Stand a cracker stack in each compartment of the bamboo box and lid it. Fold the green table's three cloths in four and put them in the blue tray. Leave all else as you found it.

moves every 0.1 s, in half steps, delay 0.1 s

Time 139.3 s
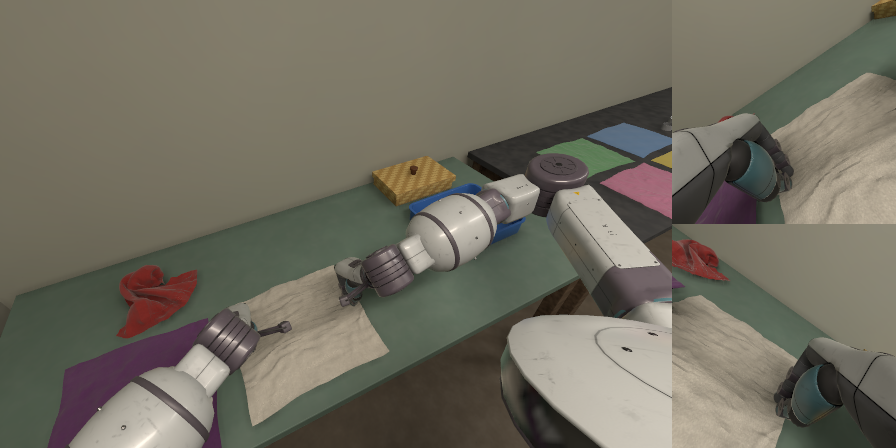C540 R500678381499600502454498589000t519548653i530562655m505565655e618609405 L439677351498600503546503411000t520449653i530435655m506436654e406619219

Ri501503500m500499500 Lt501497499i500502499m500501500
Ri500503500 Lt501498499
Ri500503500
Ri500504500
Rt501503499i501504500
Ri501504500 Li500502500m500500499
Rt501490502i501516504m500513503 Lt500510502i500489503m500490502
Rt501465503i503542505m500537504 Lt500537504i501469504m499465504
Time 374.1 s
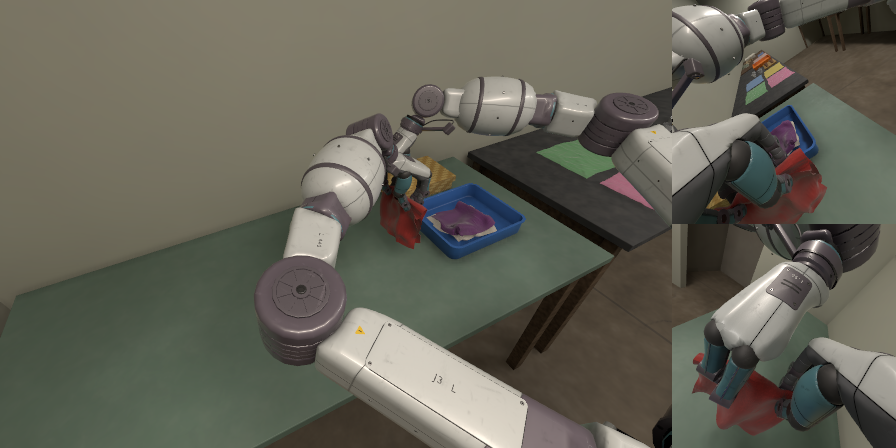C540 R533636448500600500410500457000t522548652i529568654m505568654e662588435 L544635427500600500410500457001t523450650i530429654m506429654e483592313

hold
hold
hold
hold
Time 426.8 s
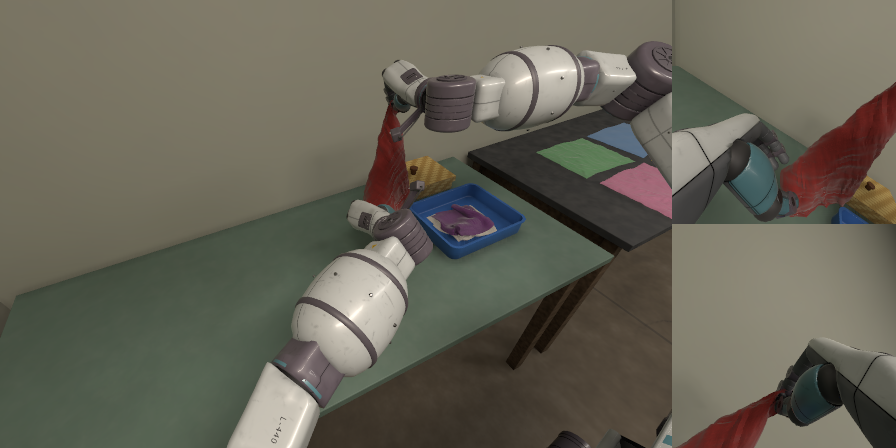C540 R533574450505567574459433563000t522550653i531565656m506556652e653560423 L522629411539558571589495455045t521475654i530410654m506409654e468609260

hold
hold
hold
hold
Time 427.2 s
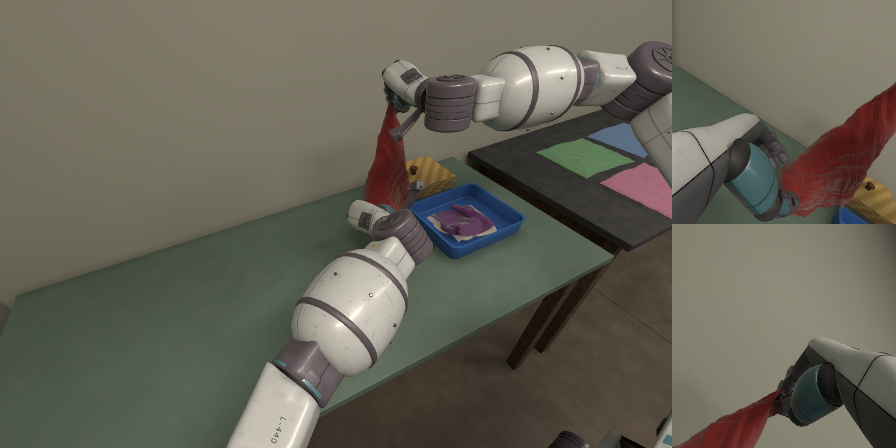C540 R533574450505567574459433563000t522550653i531565656m506556652e653560423 L522629411539558571589495455045t521475654i530410654m506409654e468609260

hold
hold
hold
hold
R501500498500496500500 L496500500500502500500
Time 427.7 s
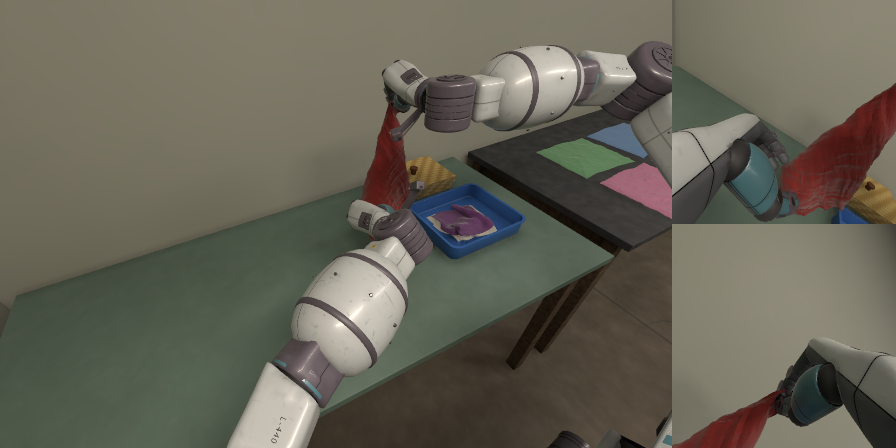C540 R533574450505567574459433563000t522550653i531565656m506556652e653560423 L522629411539558571589495455045t521475654i530410654m506409654e468609260

R501500498500490500500 L489500498497506501500
R502500497502484501500e528520516 L481498497497510501500
R505500496502478501500e534538524 L476498497497512501500
R503500495500476500500 L472498496496514502500
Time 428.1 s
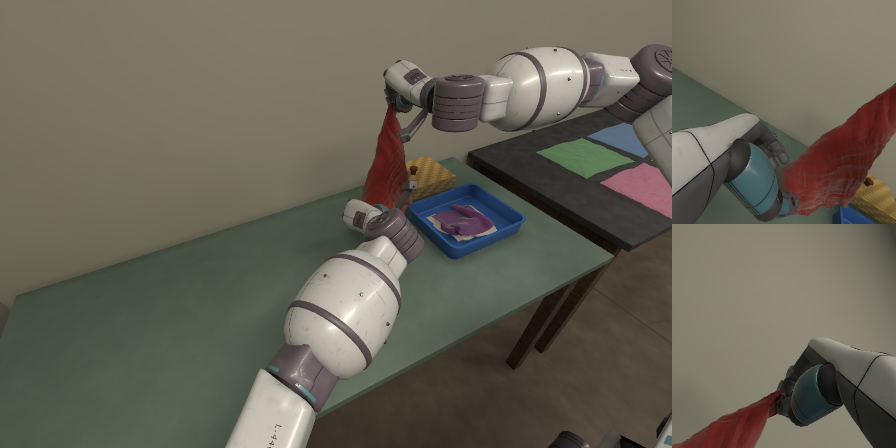C540 R533574449499566575454433558000t522550653i531564656m506556652e656562424 L519629410543560568587494451045t521475654i530410654m506409654e468609258

R504500498500474500500e543546525 L472498496496516502500e504490472
R503498495500472500500e544554528 L470496495497516501500
R505502496500472500500 L468498494496516500500
R504500498500474500500 L470498495494516501500
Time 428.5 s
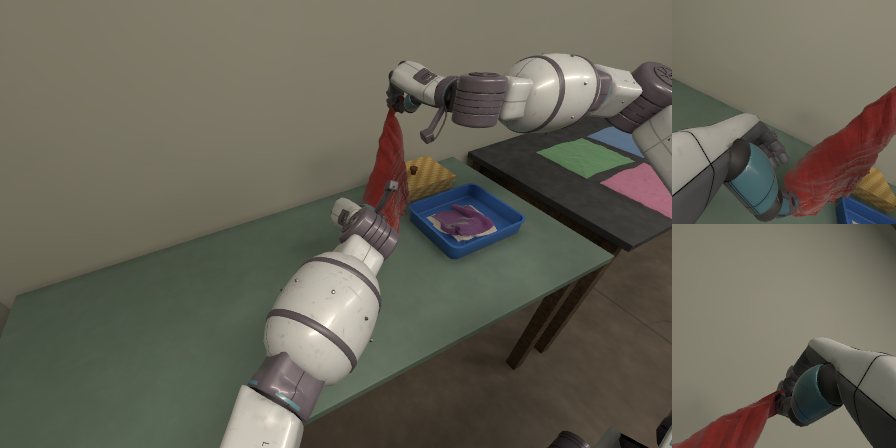C540 R533574448485566573444433549000t522550653i531564655m506556652e665571430 L514629409549562561581494441045t521475654i530410654m506409654e468607252

R503500495500474500500 L471498498496516502500
R503498495499472502500 L471498498497516501500
R504500498499472502500 L471500500498516499500
R503500499500472500500 L472500503498516499500
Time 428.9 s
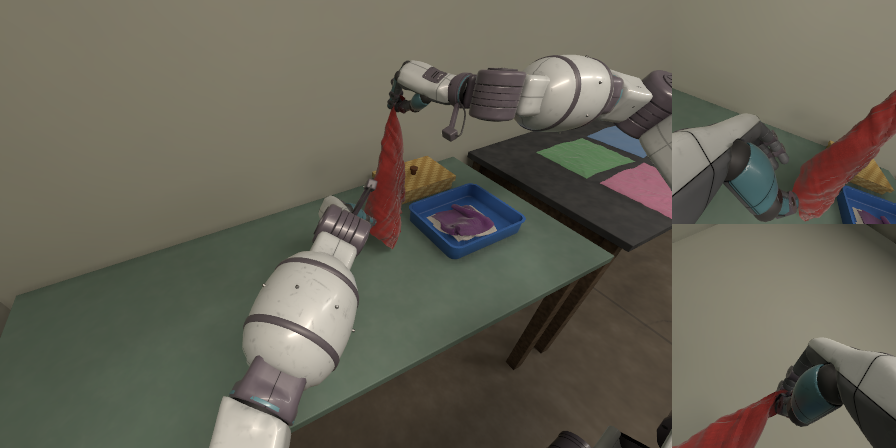C540 R533574447471566569436433537000t522550653i531564655m506557652e674577432 L508628408556564553573493432045t521475654i530410654m506409654e468607249

R504500498500472500500 L472502506498516499500
R502502497500472500500e546518503 L472502506499516497500
R504502498499472502500 L473502509499516497500e499502509
R502500497499472502500 L474504512502516497500e499504516
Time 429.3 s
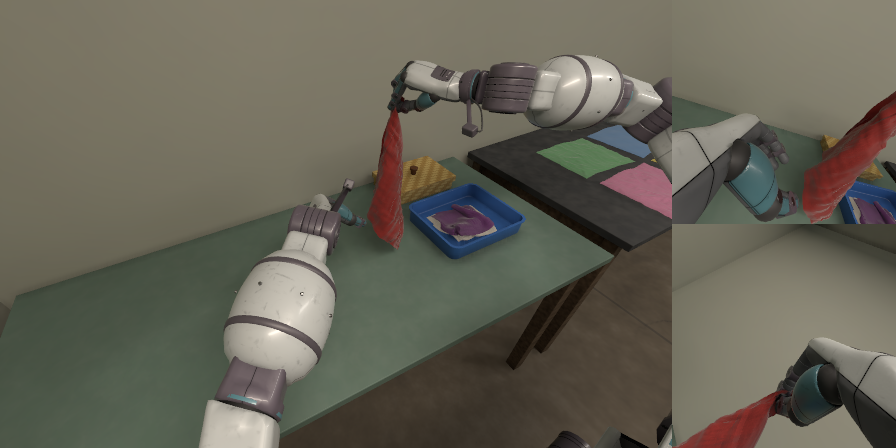C540 R533574446458566562429433523000t522550653i531564655m506557653e683581433 L502629409562564546564491424045t521475654i530410654m506409654e468608250

R501500498500472500500 L477506514502516497500
R501500498500472500500 L476506515502516497500
R501500498498472499500 L476506518502516494500
R503500499498474499500 L478508519503514492500
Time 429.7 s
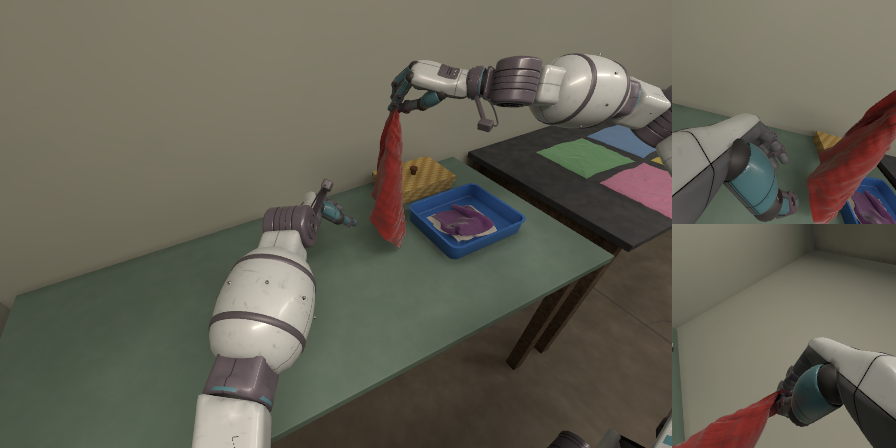C540 R532574444447566553426433509000t521550653i531563655m506557653e691585433 L497629412569562538555491417045t521475654i530410654m506409654e468610253

R503500499500472500500e529500495 L480508520504514493500
R501502498499472502500 L480508523504514493500
R503500499499472502500 L482508524504514493500
R501502498498472499500 L484510525503514492500e502520534
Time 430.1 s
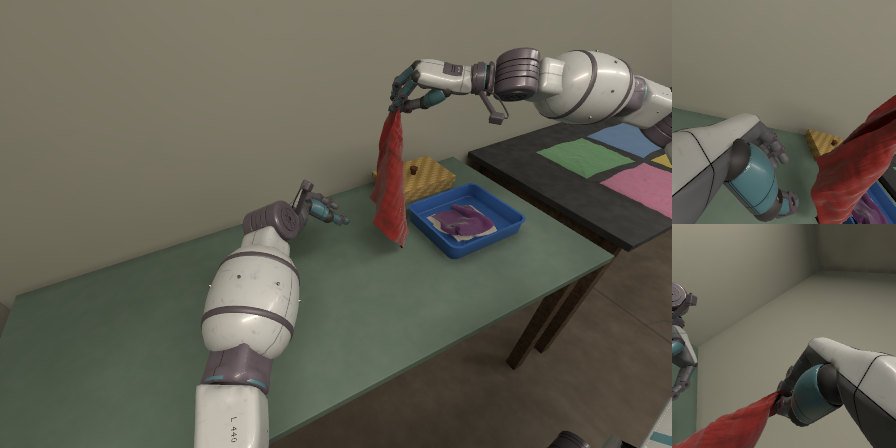C540 R533574443437566541426433495000t521550653i531563655m506557653e696585432 L494631416576557532545490411045t521475654i530410654m506409654e468615260

R501500498498474499500 L482510524503514492500
R501500498500474500500 L482508524505512492500
R500500500500474500500 L483510522505512492500
R500500500498478499500e492526509 L486510522504512493500
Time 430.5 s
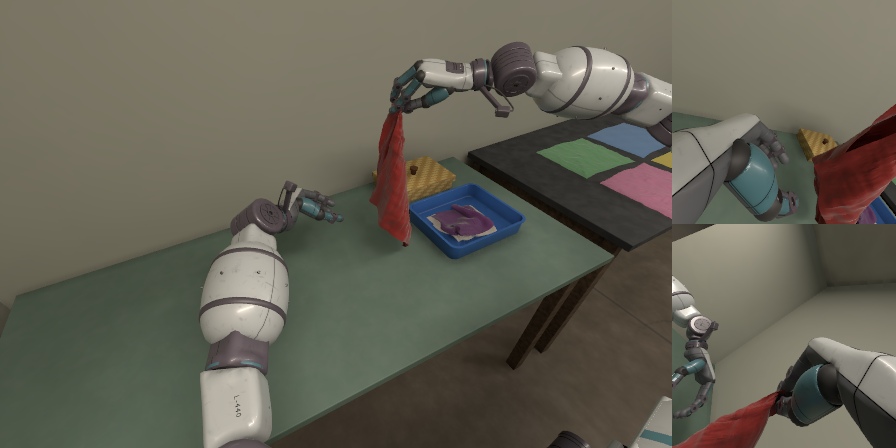C540 R533574442431566529428433480000t521550653i531563655m506557653e699584432 L490633421582551526535491407045t521475654i530410654m506409654e468620268

R500502500498480499500e488534511 L487506520503510495500
R498500499499482502500 L490506515503508495500
R499500497499486502500 L492504512502506497500
R501500498500490500500 L495504508501504498500
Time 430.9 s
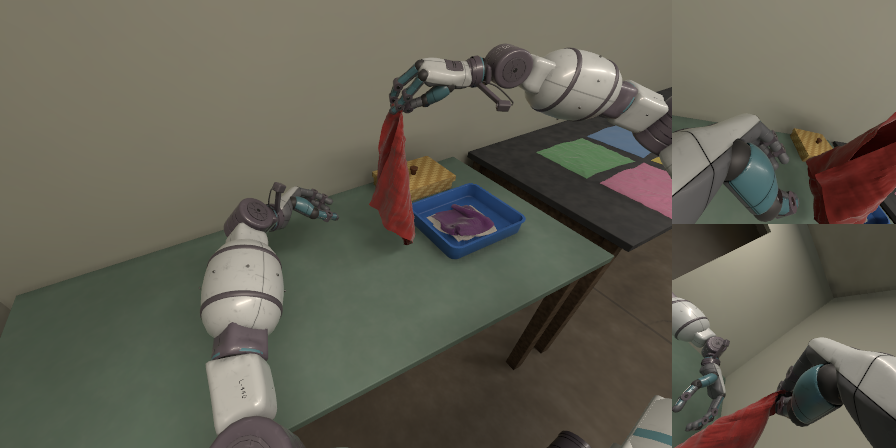C540 R532574442427566519432433471000t521550653i531563655m506557653e697590434 L488634424585548521528492404045t521475654i530410654m506409654e469624276

R501500498500492500500 L497502505499502497500
L499500502501502498500
hold
L500500500500500500500
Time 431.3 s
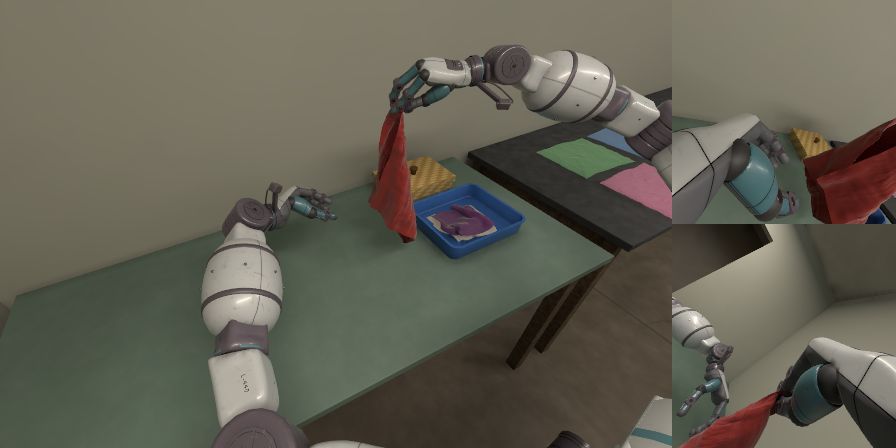C540 R532574442427566515433433468000t521550653i531563655m506558653e695595435 L487634425586547519526492404045t521475654i530410654m506409654e470625278

hold
hold
hold
hold
hold
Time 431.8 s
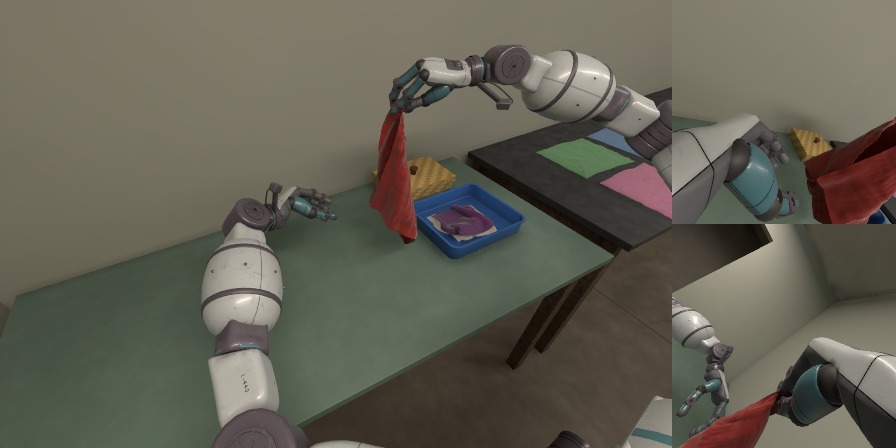C540 R532574442427566515433433468000t521550653i531563655m506558653e695595435 L487634425586547519526491404045t521475654i530410654m506409654e470625278

hold
hold
hold
hold
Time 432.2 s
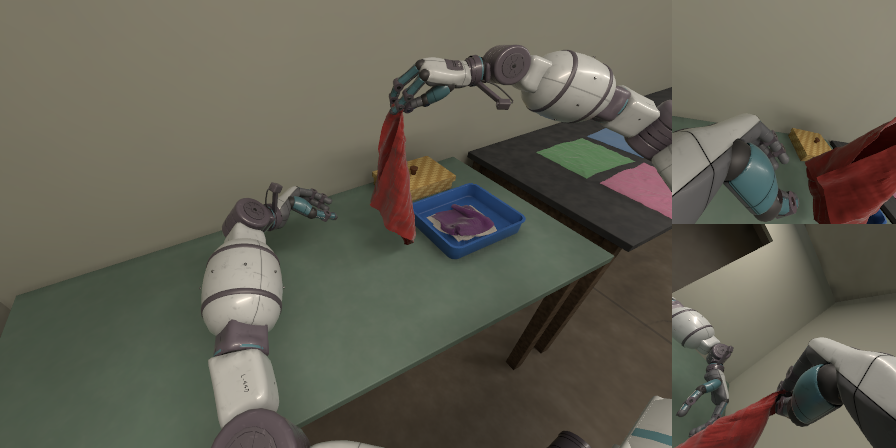C540 R532574441427566515433433468000t521550653i531563655m506558653e695595435 L487634425586547519526491404045t521475654i530410654m506409654e470625278

hold
L510502511501506498500t500498499
L520506525499514497500t500495499i500503500m500504500
L532512539499524494500t500495500i500504500e519506574
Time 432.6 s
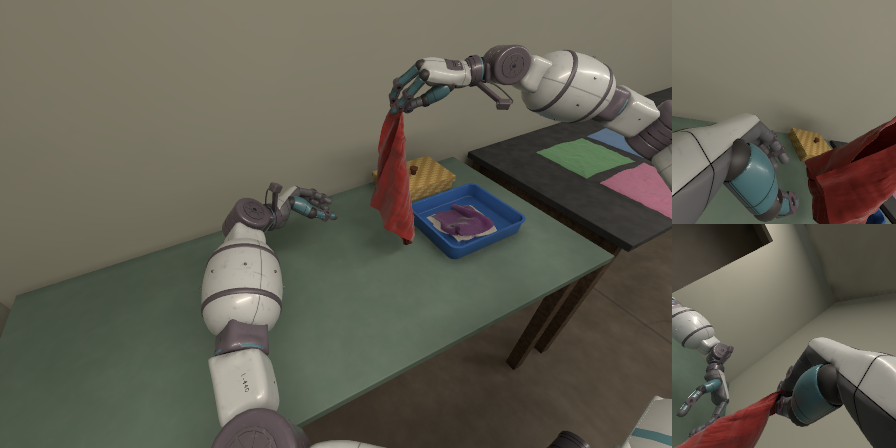C540 R532574441427566515433433468000t521550653i531563655m506558653e695595435 L488634426587546518525492403045t521475653i530410654m506409654e470626280

L539514546500530493500i500504500m500504500
L543514551500532493500t500496500m500501500
L544516550500532493500t500501500i500500501
L542514549500530493500t500498500i500501500m500501500
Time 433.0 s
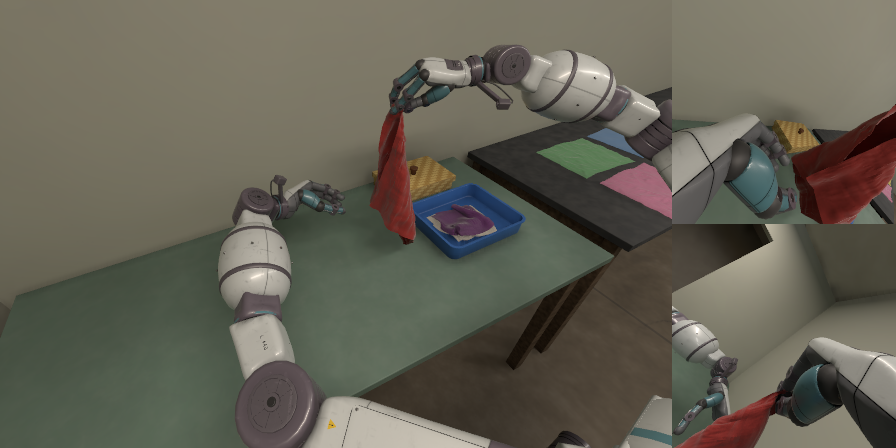C540 R532574442427566515433433468000t521550653i531563655m506558653e695595435 L496637434591542500505491401035t521469653i530414654m506413654e476628298

L540512545502526494500t500501500i500501500
L531508537500522496500
L523508524499516497500e542508565
L511504512
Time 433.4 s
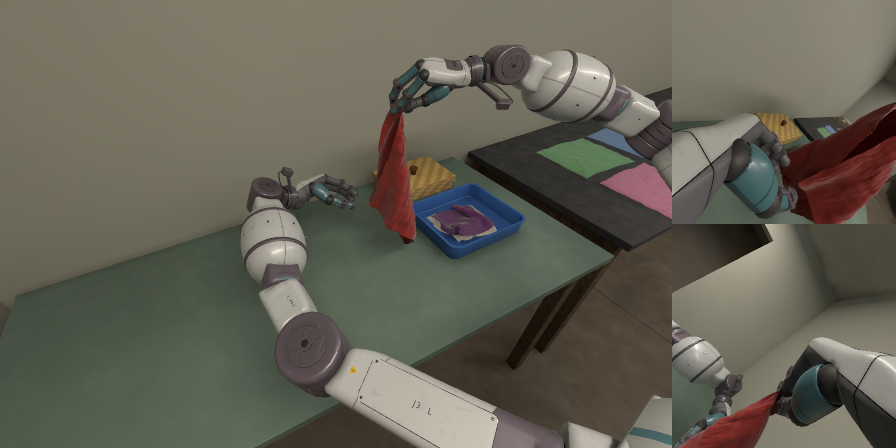C540 R532574442427566515433433468000t521550653i531563655m506558653e695595435 L504639442591538483485491402034t521469653i530415655m506414654e486630320

hold
L497498498500500500500
hold
hold
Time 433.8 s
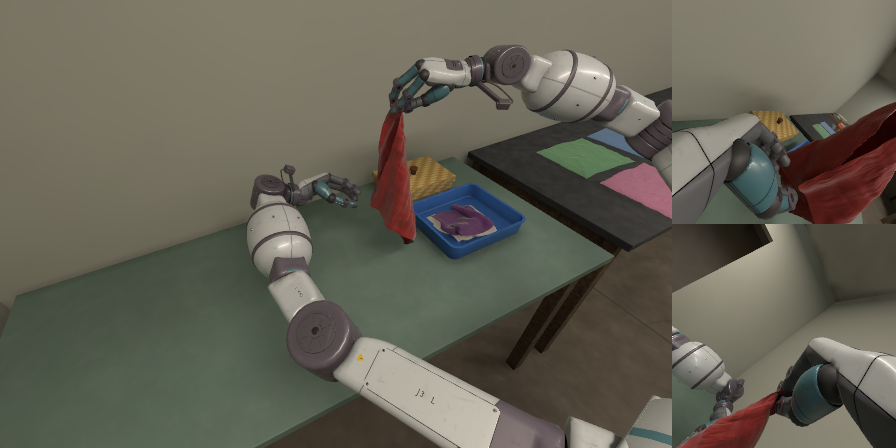C540 R532574441427566515433433468000t521550653i531563655m506558653e695595435 L505640444590537479481491402035t521470653i530415655m506414654e489631324

L502500501
hold
hold
L505500496
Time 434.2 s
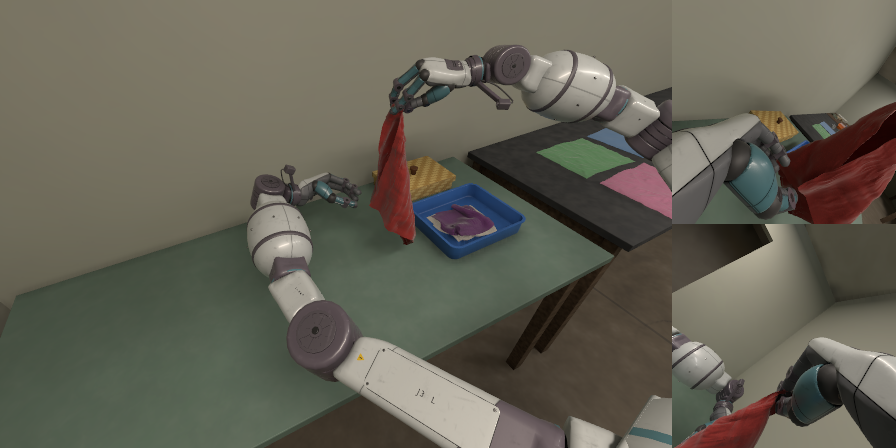C540 R532574442427566515433433468000t521550653i531563655m506558653e695595435 L505640444590537479481491402035t521470653i530415655m506414654e489631324

L512500496
L520502494500502500500
L526500493
L529502492500504500500
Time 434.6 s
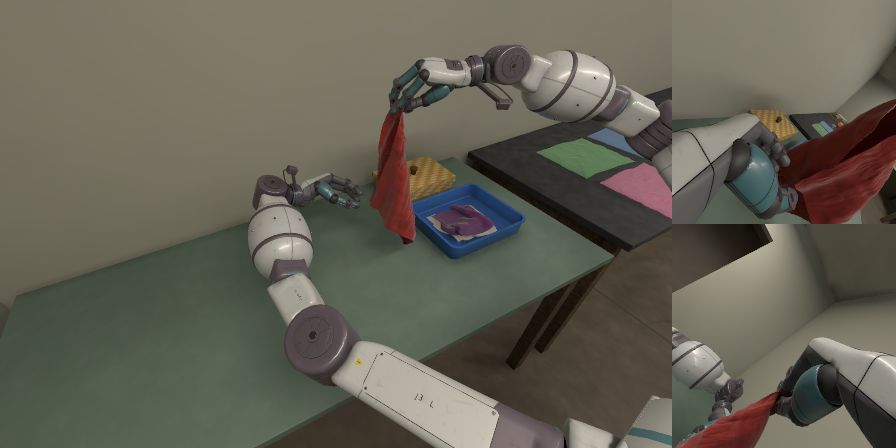C540 R532574441427566515433433468000t521550653i531563655m506558653e695595435 L508640443590537479481491402035t521470653i530415655m506414654e488632322

L527502491
L529502492501502498500
L527502491501502498500
L528500490
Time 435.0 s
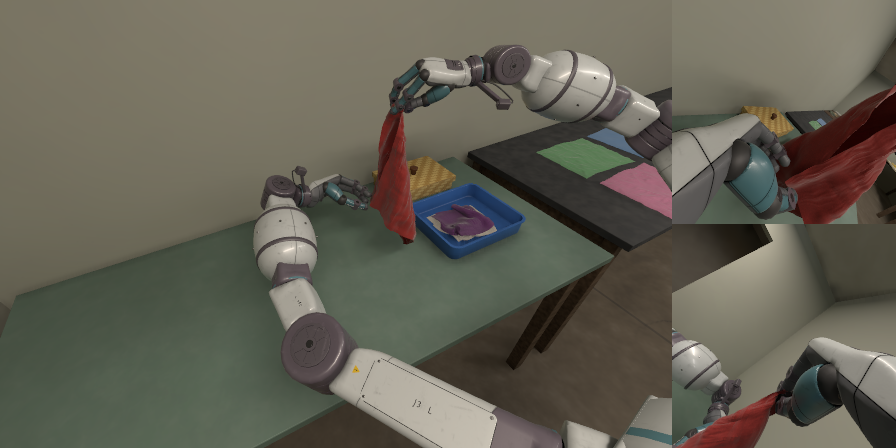C540 R532574442427566515433433468000t521550653i531563655m506558653e695595435 L514640441590537477479491403035t521470653i530415655m506414654e487634319

L529500492500502500500e491500487
L526500493500502500500
L524502492500502500500
L519502493500502500500
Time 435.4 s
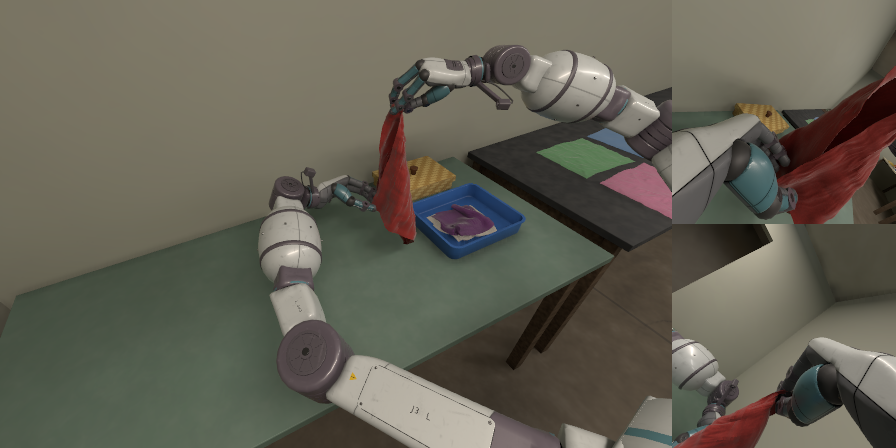C540 R532574441427566515433433468000t521550653i531563655m506558653e695595435 L519640439590537476477491403035t521470653i530415655m506414654e485635317

L512502496
L507500500
hold
hold
